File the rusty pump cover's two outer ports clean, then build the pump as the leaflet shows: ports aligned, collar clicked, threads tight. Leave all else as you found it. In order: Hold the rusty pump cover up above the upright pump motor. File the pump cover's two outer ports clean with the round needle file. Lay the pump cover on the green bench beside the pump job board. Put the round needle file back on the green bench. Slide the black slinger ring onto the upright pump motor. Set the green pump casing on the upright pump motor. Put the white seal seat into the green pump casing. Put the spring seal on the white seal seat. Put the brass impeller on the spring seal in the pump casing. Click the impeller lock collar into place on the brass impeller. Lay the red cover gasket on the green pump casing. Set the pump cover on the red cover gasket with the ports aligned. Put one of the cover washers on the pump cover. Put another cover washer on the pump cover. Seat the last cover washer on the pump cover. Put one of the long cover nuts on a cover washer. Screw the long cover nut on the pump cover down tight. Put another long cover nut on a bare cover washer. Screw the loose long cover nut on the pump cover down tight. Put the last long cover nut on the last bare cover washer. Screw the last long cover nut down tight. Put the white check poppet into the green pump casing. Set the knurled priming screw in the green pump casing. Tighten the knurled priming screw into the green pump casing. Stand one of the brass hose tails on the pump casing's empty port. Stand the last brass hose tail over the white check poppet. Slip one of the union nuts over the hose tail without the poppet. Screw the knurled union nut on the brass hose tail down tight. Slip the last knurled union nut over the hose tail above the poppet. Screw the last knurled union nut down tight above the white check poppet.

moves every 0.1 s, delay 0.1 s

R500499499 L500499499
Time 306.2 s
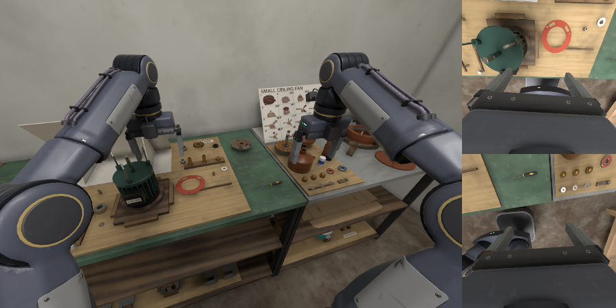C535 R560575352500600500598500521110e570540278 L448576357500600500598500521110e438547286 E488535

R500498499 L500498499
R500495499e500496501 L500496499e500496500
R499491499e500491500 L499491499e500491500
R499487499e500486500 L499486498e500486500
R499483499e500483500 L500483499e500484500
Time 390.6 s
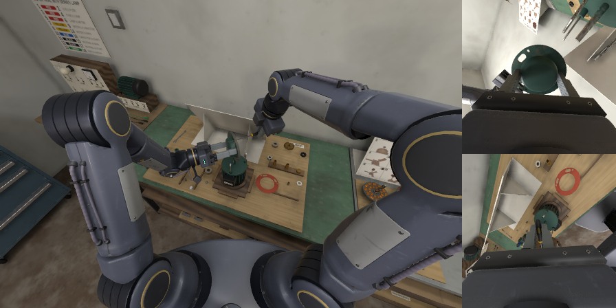C551 R524611364487596526533529410011e557533277 L502621358594501534470550581075e442548308 E500552

R471498491 L499498497493500497500
R483499493 L501498498496500498500
R494499496
hold
L501499498
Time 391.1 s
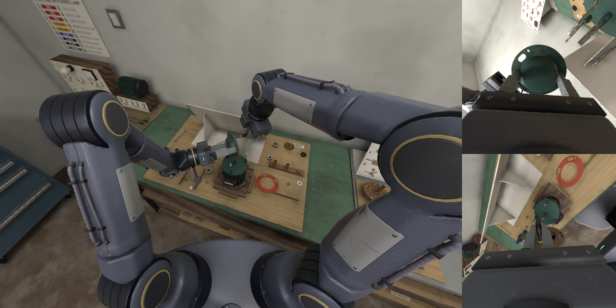C551 R516610362487596527533529410011e554533277 L502621358594501535471557577075e442548308 E500552

R504499500
R522499508 L500499498497501499500
R537499515 L500499499494501498500
R518498511 L501498499492500497500
R488497502 L501498499492499496500
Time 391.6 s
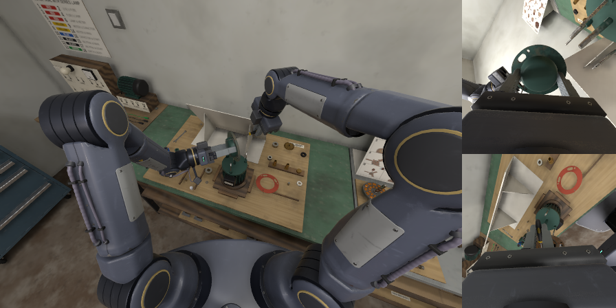C551 R525610366487596526533529410011e557533279 L502621358594501534473564572075e441548308 E500552

R472498494 L499498498492500496500
R475499493 L499499498492501497500e503501501
R504500502 L501499498493500497500
R531500512 L502499498493500497500
R518499510 L502498499492500497500
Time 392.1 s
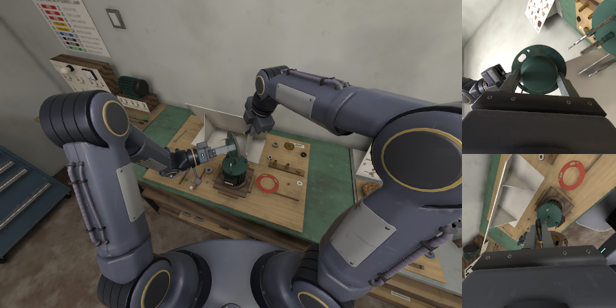C551 R523610368487596527533529410011e556533280 L503621357594501534477575561075e442548308 E500552

R489498503 L500498499492500497500
R472498495 L499498498492500496500
R475499493 L499499498492501496500
R504500501 L501499498492501497500
R530500512 L502499498492500497500
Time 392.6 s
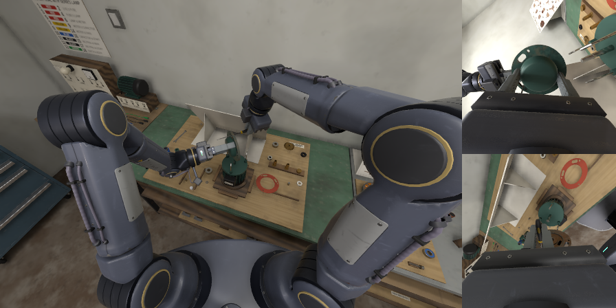C551 R518610368488596527533529410011e553534281 L502621358594501534482586548075e441548308 E500552

R519500511 L502498499492500497500
R489500503 L501498499492500497500
R471499494 L499498498493500497500
R475500492 L499499497493500496500
R505501501 L501499497492501497500
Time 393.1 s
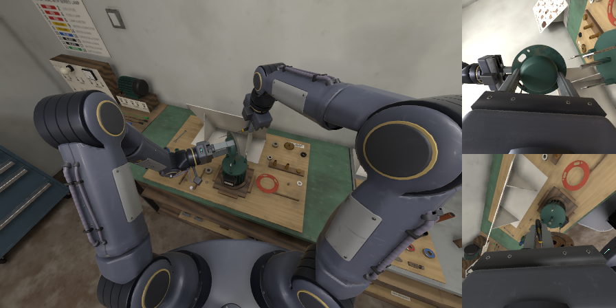C551 R516611369488596527533529410011e551534283 L502621358594500535487593534075e440548308 E500552

R531501512 L502499498492501497500
R520500511 L502498499492500497500
R489500502 L501498499492500496500
R471500494 L499498498492500496500
R475501492 L500499498493500497500
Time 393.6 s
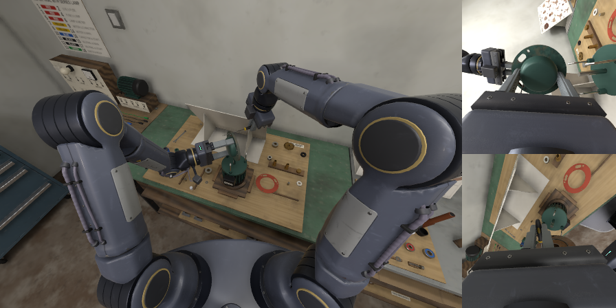C551 R518611372488596526533529410011e551535285 L502621358594500535492598519075e439548308 E500552

R505502501 L501499498492501497500
R531502511 L502498498492501497500
R519501510 L501499499492500497500
R489501502 L500499499492500497500e503500501
R472501494 L499498498492500496500
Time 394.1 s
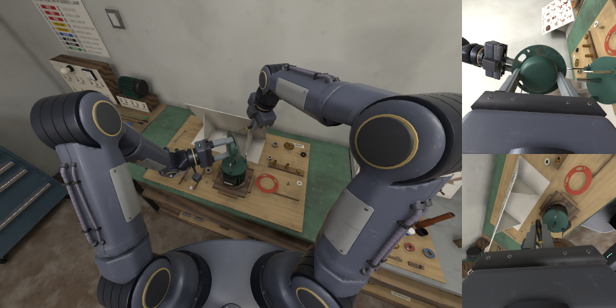C551 R520613375487596526533529410011e550536287 L502621358594501535497600504075e439548308 E500552

R476501491 L501498497492500496500
R506502501 L502499497493501497500
R531502511 L502499498493501497500
R520502510 L501499499492500497500
R489501501 L500498499492500497500
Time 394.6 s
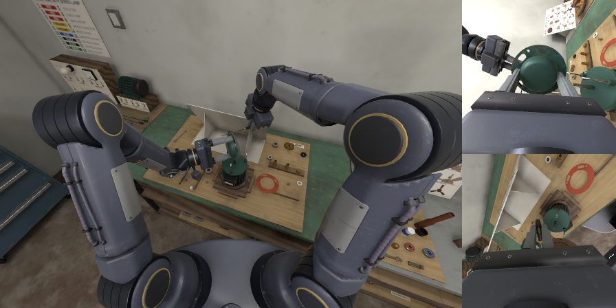C551 R521614376487596526533529410011e551536288 L502621358594501535503599489075e438548308 E500552

R472501493 L499498498492500497500
R475502491 L500498498492501496500
R506503501 L502499497492501496500
R531503511 L502499498492501497500
R520502510 L502499499492500497500
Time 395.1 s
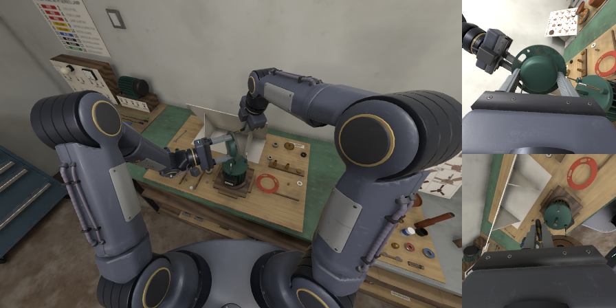C551 R520616377487596527533529410011e550537289 L502621358594501534509596473075e438549308 E500552

R490501501 L501498499492500496500
R472501492 L499498498492500496500
R476502490 L500498497492501497500
R506503500 L502498497492501497500
R531503510 L502498498492501497500
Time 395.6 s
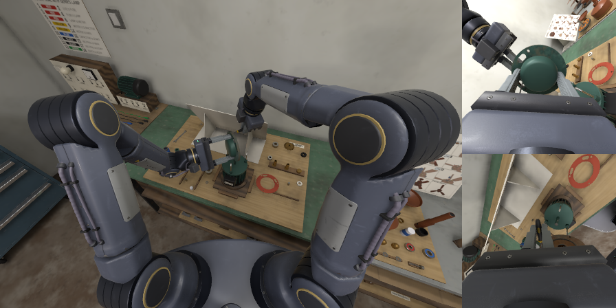C551 R518618377488596527533529410011e548537290 L503621358594501534515589457075e438549308 E500552

R520503509 L501499499492500497500
R491502501 L500498499492500496500
R473502492 L499498498492500496500
R472502489 L500498497492501497500
R482501491 L502498497495501498500
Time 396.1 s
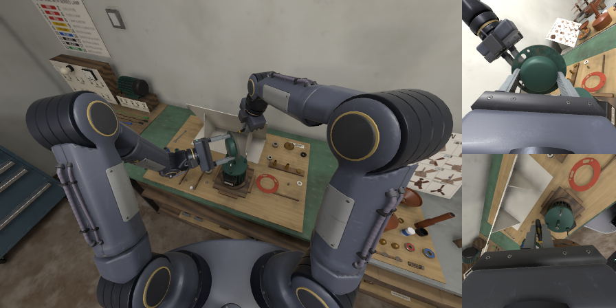C551 R512620376488596527533529410011e546537291 L502621358594501535520581444075e437549308 E500552

hold
hold
hold
R524501500
R543504499
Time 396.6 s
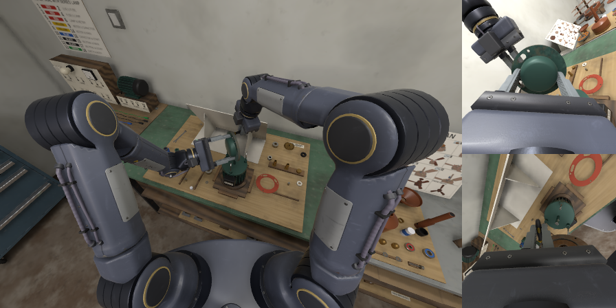C551 R514620376488596527533529410011e547537290 L502621357594501534520580444075e437549308 E500552

R529504493
R496501486
R475499485
R476499490
R505499501
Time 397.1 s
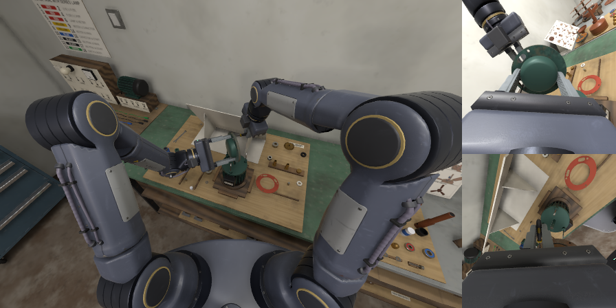C551 R515620372487595527531530410011e549536288 L503621357594501533519580444075e437549308 E500552

R530499510
R522499503
R492500491
R474499485
R476499489
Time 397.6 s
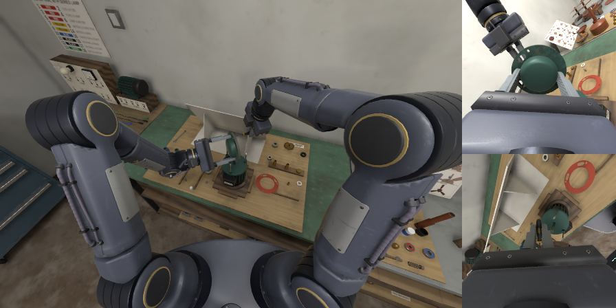C551 R517620373487595528531530410011e550536287 L503621357594501533519580444075e436549308 E500552

R504499501
R530499510
R521499503
R493500491
R474499486
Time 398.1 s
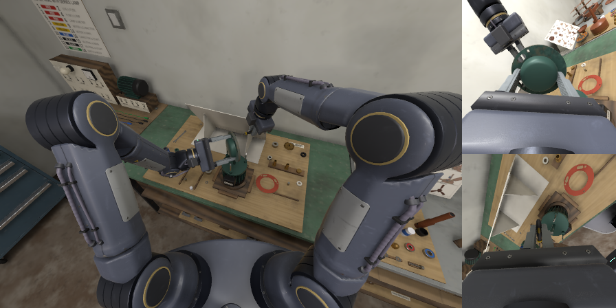C551 R520620373487595527531530410011e551536287 L502621357594501533519580444075e436549308 E500552

R476498489
R504499501
R529499509
R521499503
R493500491
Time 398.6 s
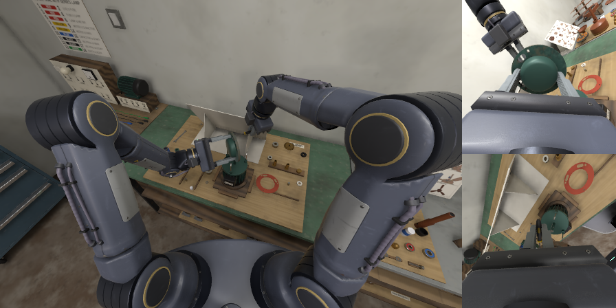C551 R522619374487595527531530410011e552536287 L502621357594501533519580444075e436549308 E500552

R474499486
R476498489
R504499501
R529500509
R520501503
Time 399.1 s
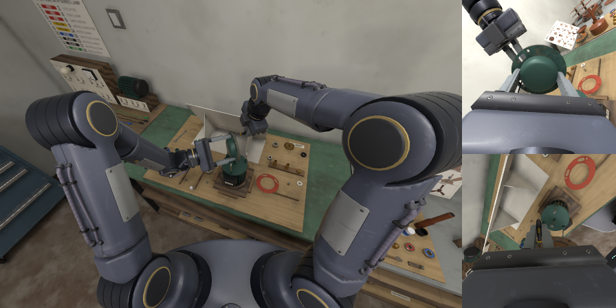C551 R521618374487595527532530410011e552536287 L503621357594501533519580444075e437549308 E500552

R493501492
R474500487
R475500490
R503501501
R529502510
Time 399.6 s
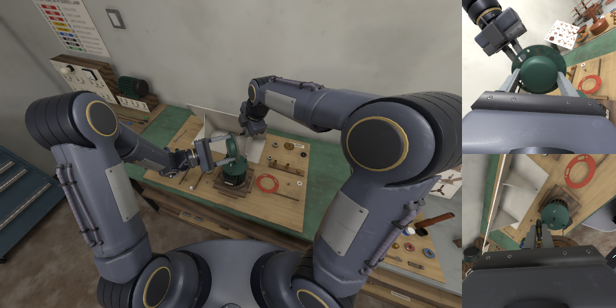C551 R517619372487595527532530410011e550536287 L503621357594501533519580444075e437549308 E500552

R520502504
R492501491
R473500486
R474500490
R503501501
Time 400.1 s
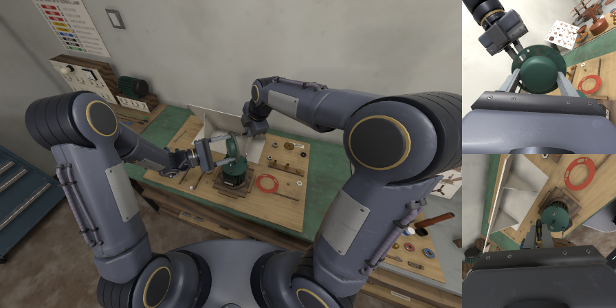C551 R515619372487595527531530410011e549536287 L502621357594501534519580444075e437549308 E500552

R529502510
R520502504
R492501491
R473500486
R474500489
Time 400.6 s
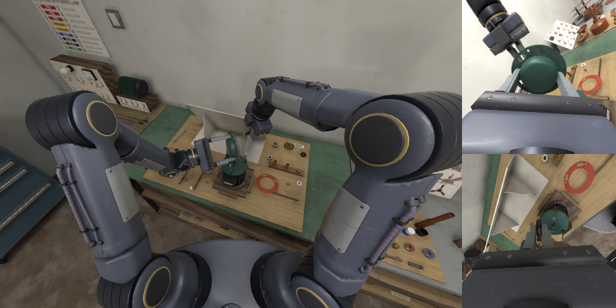C551 R518620373487595527531530410011e550536287 L502621357594501534519580444075e436549308 E500552

R502501501
R529501510
R521502504
R492502492
R473501486
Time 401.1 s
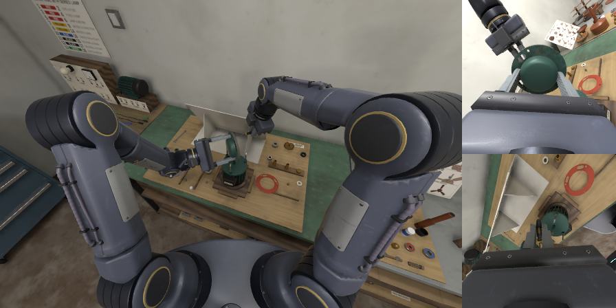C551 R520621374487595527532530410011e551536288 L502621357594501534519580444075e436549308 E500552

R474500490
R503500501
R529500510
R521500503
R493500491
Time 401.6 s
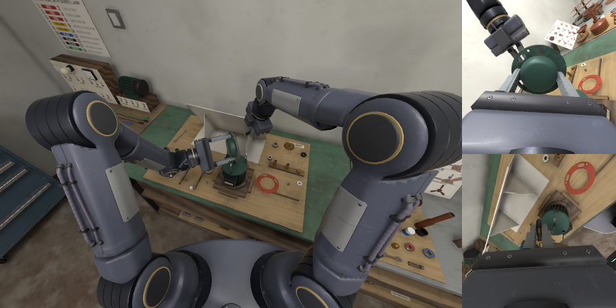C551 R522621375487595527531530410011e551536289 L502621357594501534519580444075e436549308 E500552

R473499486
R475498489
R503498501 L500498501
R529499509
R520500503
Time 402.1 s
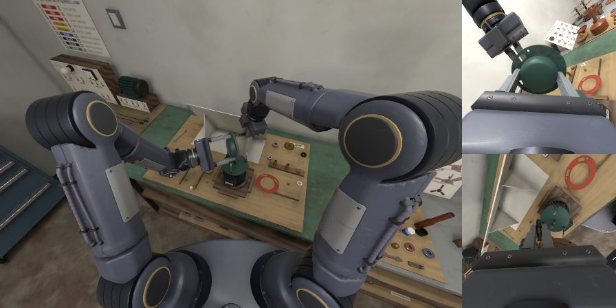C551 R523620375487595527531530410011e551536288 L503621357594501534519580444075e436549308 E500552

R492500491
R473498485
R471498487e485499497
R481499492e488500499
R492500495
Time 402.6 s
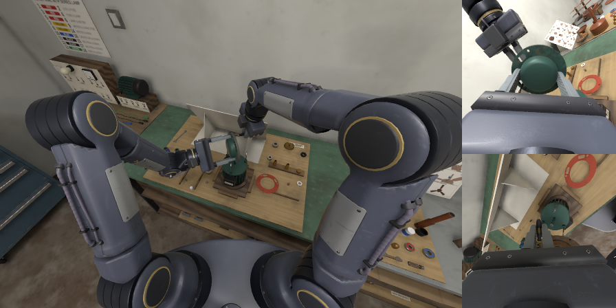C551 R514620372488595527531530410011e548536287 L502621357594501534519580444075e437549308 E500552

hold
hold
R520500504
R537499510
R524500503
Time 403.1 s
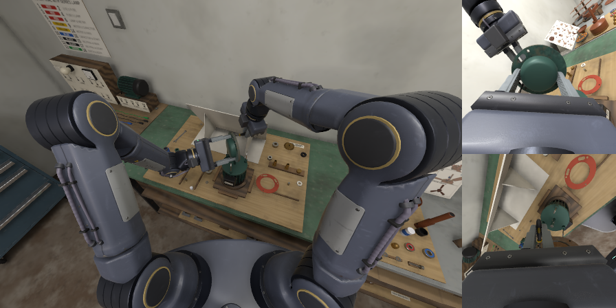C551 R521620374487596527532529410011e551536288 L503621357594501534519580444075e437549308 E500552

R493500491
R473499486
R474498489
R503498501
R529499509
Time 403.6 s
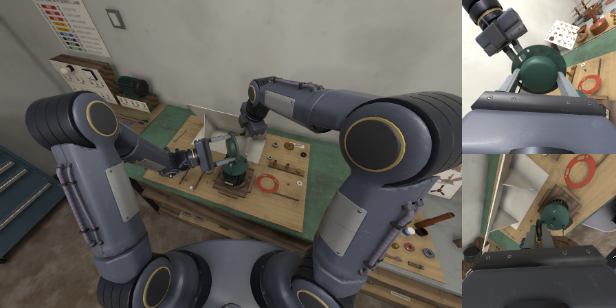C551 R519619373487595527532530410011e549536287 L503621357594501533519580444075e437549308 E500552

R521500503
R492500490
R473498485
R475497489
R503499501
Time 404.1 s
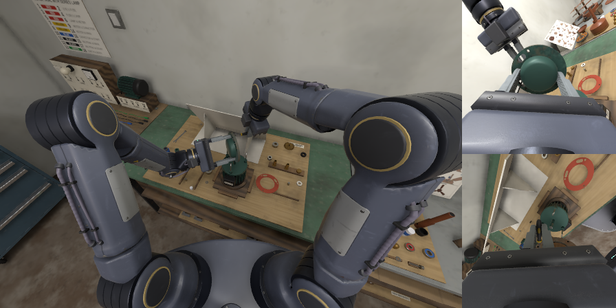C551 R516618371488595527531530410011e549535286 L503621357594501534519580444075e437549308 E500552

R528500509 L501498501501499500500
R520499503 L501498501504499501500
R494498490 L500498500507499502500
R474496484 L498498499509500502500e504500501
R475496487 L498497500509500502500
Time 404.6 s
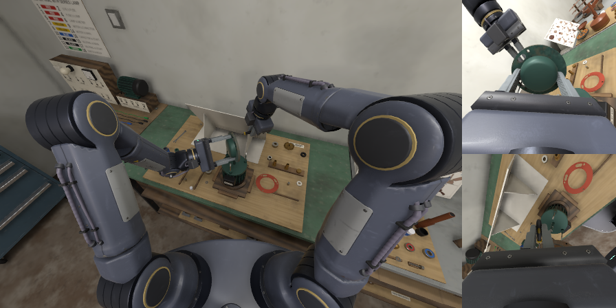C551 R518617371487595528530530410011e550535285 L502621357594501533516586451075e437548308 E500552

R504497499 L500497501509499502500
R529497508 L501497501509499502500
R521498501 L501498501509499502500
R493498488 L500498500509499502500
R474497483 L499497499508499502500
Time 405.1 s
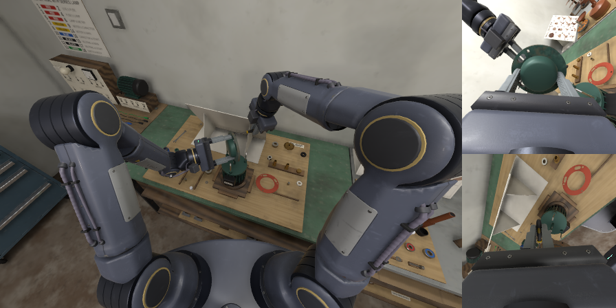C551 R520616371487595528530530410011e552535284 L502621357594501534511594467075e438549308 E500552

R476496487 L499497500508499503500
R504497498 L500498501509499503500
R529497507 L501498501509500502500
R521498501 L501498501508500502500
R493498488 L500498500508500502500
